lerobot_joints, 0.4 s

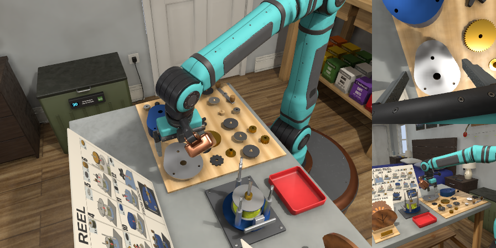R joints -19 -2 106 -9 79 -69, 600 153 918, 0 -17 -99, -100 0 0, 110. Camera 750 708 1510, -22 -71 -66, -94 33 -4
{"j1.pos": -19.5, "j2.pos": -1.7, "j3.pos": 106.4, "j4.pos": -9.2, "j5.pos": 78.7, "j6.pos": -68.6, "grip.pos": 100}

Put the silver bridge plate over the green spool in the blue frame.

{"j1.pos": -19.5, "j2.pos": -1.6, "j3.pos": 106.9, "j4.pos": -9.5, "j5.pos": 78.1, "j6.pos": -68.4, "grip.pos": 100}
